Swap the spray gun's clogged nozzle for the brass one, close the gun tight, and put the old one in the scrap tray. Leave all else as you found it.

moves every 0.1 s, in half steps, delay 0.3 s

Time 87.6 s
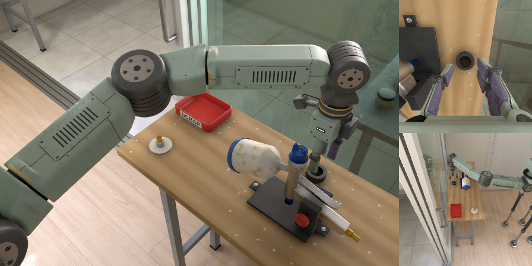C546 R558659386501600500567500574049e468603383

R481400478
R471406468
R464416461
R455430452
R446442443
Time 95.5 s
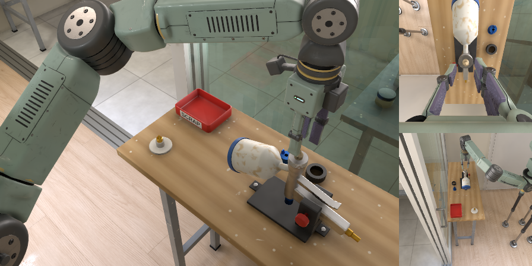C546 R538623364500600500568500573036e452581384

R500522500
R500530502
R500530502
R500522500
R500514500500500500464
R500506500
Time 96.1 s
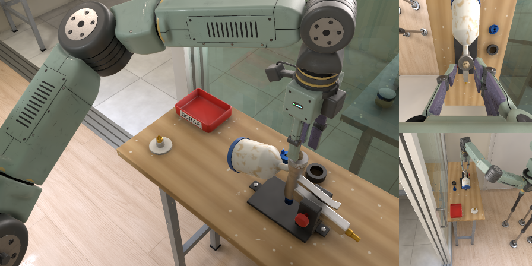C546 R538627364500600500568500573036e452582385

R500504500
hold
hold
hold
R500494500
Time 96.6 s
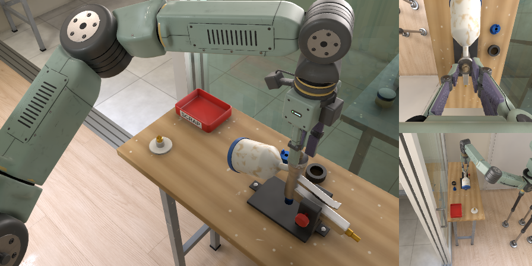C546 R538631364500600500568500573022e452584386

R500484500
R500474500
R496468503
R480468519
R459476540
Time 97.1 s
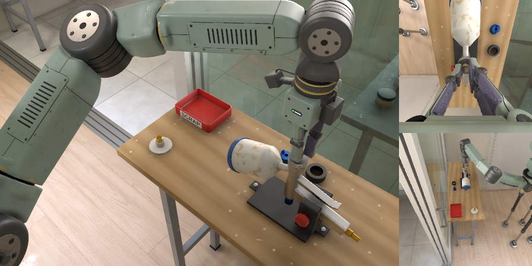C546 R538629364500600500568500573014e452583385

R440494561
R431514570e427512541
R427526573
R427532573
R429536570
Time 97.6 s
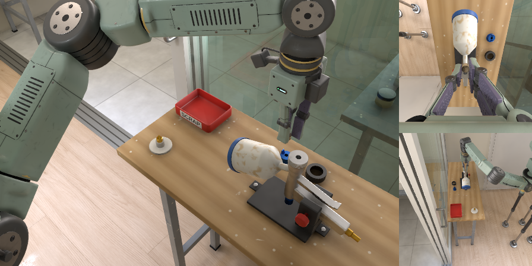C546 R531623372500600500568500573013e444580388

R431544570
R438552563
R442562561
R450574549
R457584542
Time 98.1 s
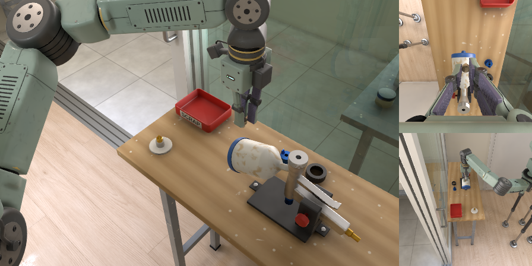C546 R513632390500600500568500573013e424585397

R472594528e468550519
R484594516
R493584507
R496572503
R500552500
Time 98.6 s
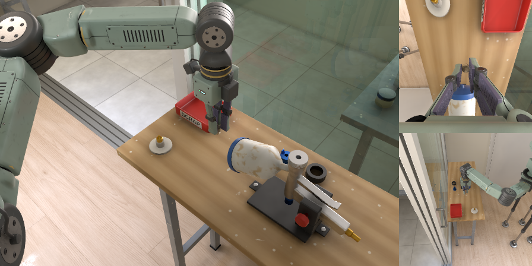C546 R501652403500600500568500573013e410595403

R502532500
R500518500
R500510498500500500520
R500504500
hold
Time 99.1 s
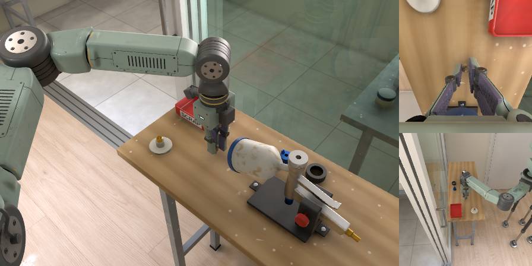C546 R500669404500600500568500573013e410603405

hold
hold
hold
hold
hold
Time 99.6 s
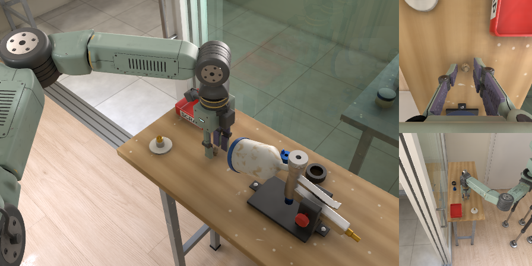C546 R500670404500600500568500573034e410604405

R500488500
R498476500500500500503
R484462504
R467458509
R441462514
R422474519
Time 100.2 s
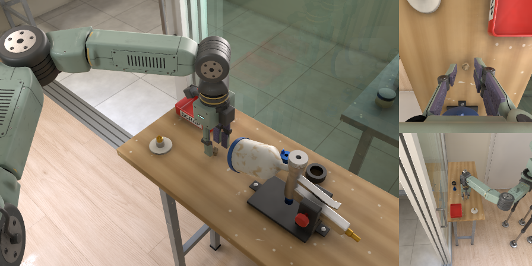C546 R499667404500600500568500573036e409602405

R407486525e409498486
R409494525e411506484
R414500522e417508481
R420502519
R437504515
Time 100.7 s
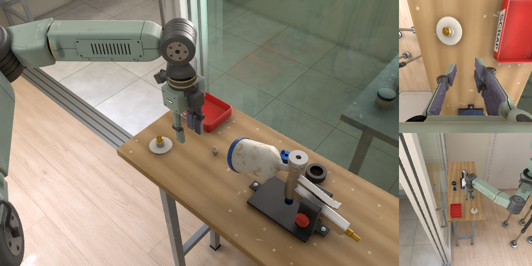C546 R481660409500600500568500573037e393598402

R455504512
R479502507
hold
hold
R500512498
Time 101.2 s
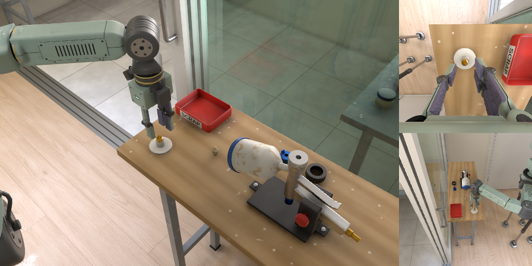C546 R465660413500600500568500573037e376600398

R500524498
R502530498
R502530498
R500522498
R500514500500498500463
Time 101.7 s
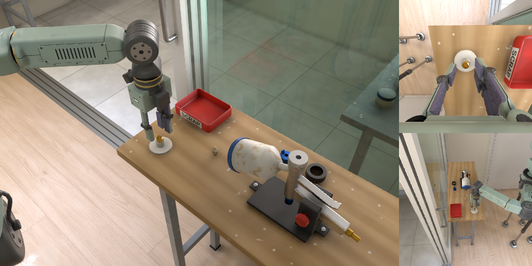C546 R464663413500600500568500573037e375601398

R500506500
hold
R500502500
hold
R500500500
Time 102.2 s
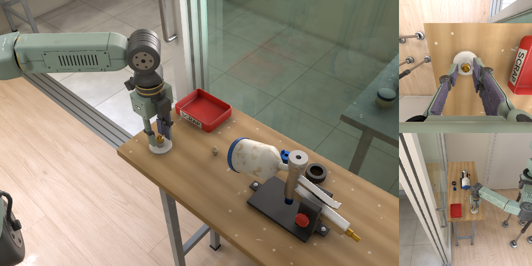C546 R464668412500600500568500574026e375603398

hold
hold
R500494500
R500486500
R500474500
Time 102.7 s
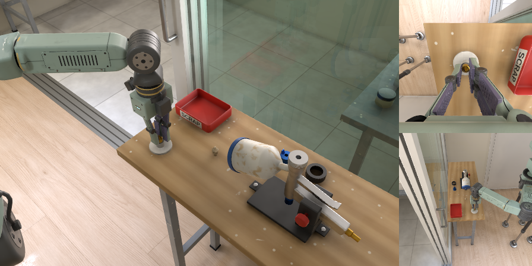C546 R464668412500600500568500574014e375603398

R504464497
R519450489
R537442477
R556442464
R569444456e562472512
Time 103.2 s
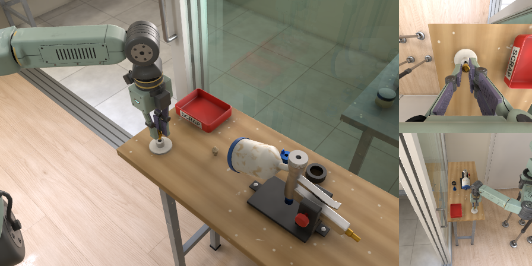C546 R465661412500600500568500574013e376601398

R578446451
R580450448
R580452448
R582454448
R582454448
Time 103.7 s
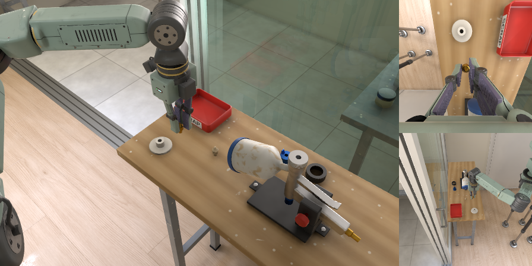C546 R481647401499600500568501574013e390592399

R580456448
R580456448e586498496
R584456448e594512497
R582458448e593502487
R582460448
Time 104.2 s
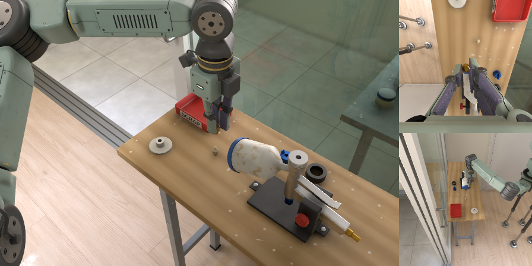C546 R502634388499600500568501574013e411584398

R583460446
R583466446
R582476448
R576490451
R552508467
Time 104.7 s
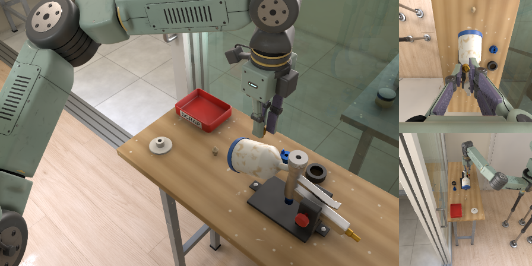C546 R524623374499600499568501574013e436583393

R530520482
R510520497
R504512497
hold
hold
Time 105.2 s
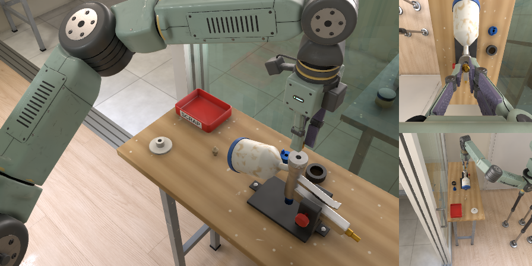C546 R538624365499600500568500574013e452582384

hold
R500508500
R500516500
R500520500
R500516500
R500514500
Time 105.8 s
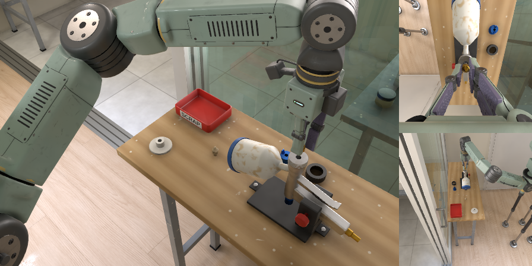C546 R538626364500600500568500574013e452583385

R500514500
R500512502
R500508502
hold
hold
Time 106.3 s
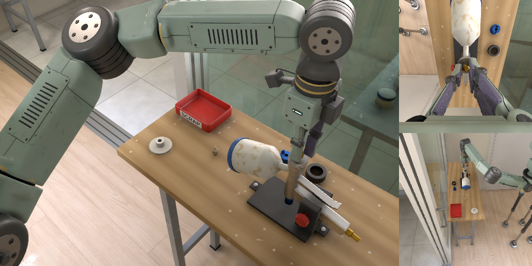C546 R538630364500600500568500574013e452584386

hold
R500500500500500500520
hold
hold
hold
hold
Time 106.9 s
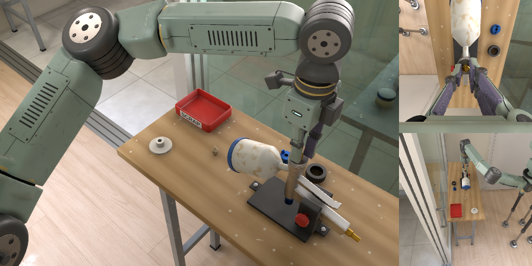C546 R538631364500600500568500574016e452585386

hold
R500494500
R500484500
R500470498
R500458500
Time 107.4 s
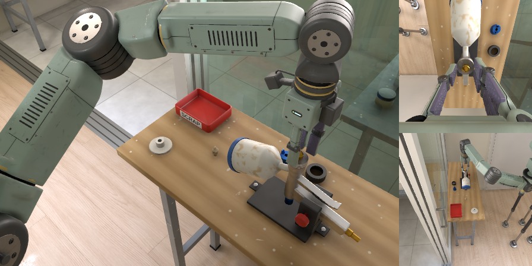C546 R538631364500600500568500574034e452585386

R502454512500500500516
R505454534
R506472560e504504499
R507506582
R509540592
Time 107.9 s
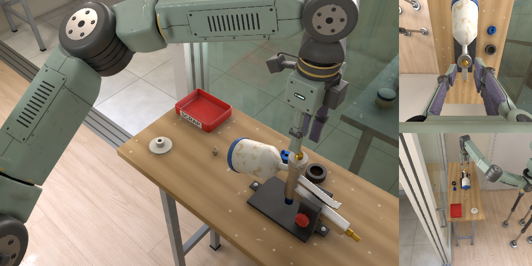C546 R539621366500600500568500574037e453582384

R510558589
R509570576
R507582564
R507590548
R505596536
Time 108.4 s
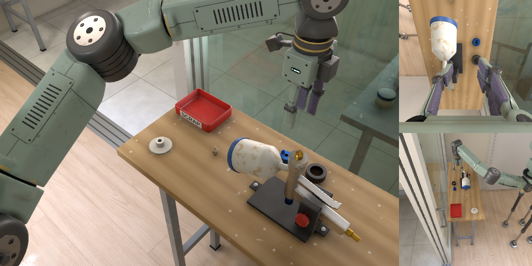C546 R541627387500600499568501574050e453586386

R501596524
R500598516
R501584508
R501562504
R500536500
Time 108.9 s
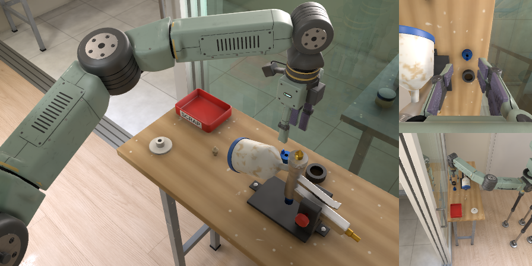C546 R542651397499600499568501574050e453598392

R500516500
hold
hold
hold
R500514500
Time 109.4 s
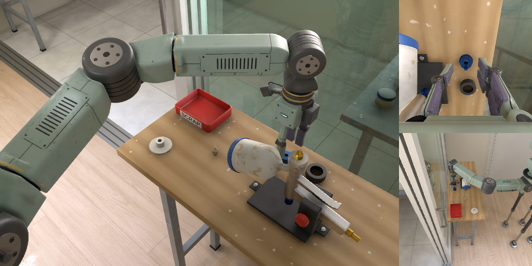C546 R542663398500600500568501574050e452604394

R500528500
R500536500
R500534500
R500526500
R500516500502502500476
R500508500
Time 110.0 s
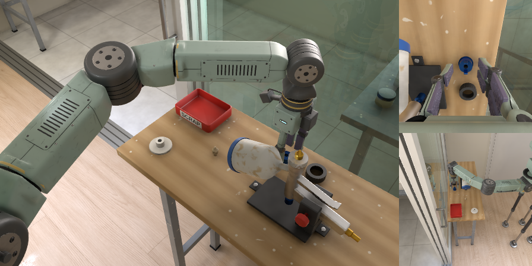C546 R542669398500600500568501574050e452606395

R500504500500500500500
hold
hold
hold
hold
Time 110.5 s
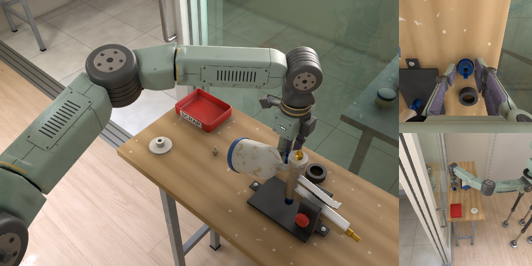C546 R542672398500600500568500573034e452608395

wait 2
R500492500
R500482500
R500468500
R498456500
R500434498
R499418494
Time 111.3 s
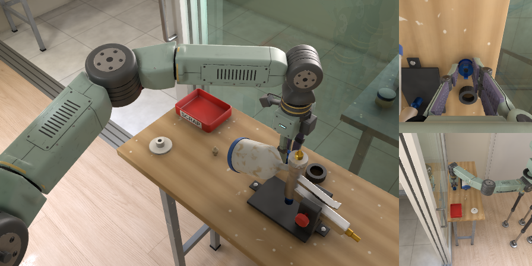C546 R542670398500600500568500573027e452608395

R500406488
R498400482
R496402472
R494406460
R495412448e503462479
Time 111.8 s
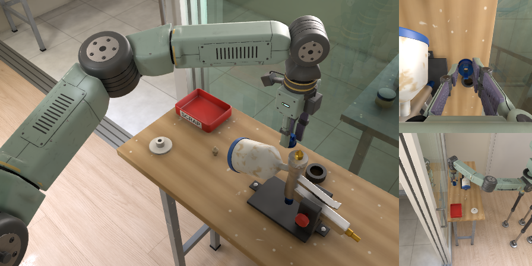C546 R542653397500600500568500573027e452599392

R493418436
R492432428
R491440419
R490456415
R490470417
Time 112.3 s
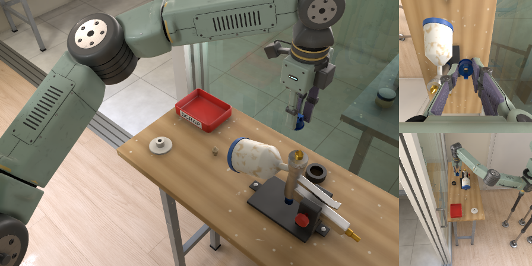C546 R541629386500600500568500573027e453588387

R494496442
R498514470
R499520490
R499512496
hold
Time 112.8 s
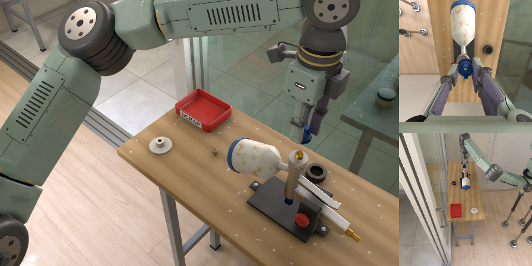C546 R538619366500600501568499573027e453581383

hold
R500508502
R500518502
R500522500
R500522500
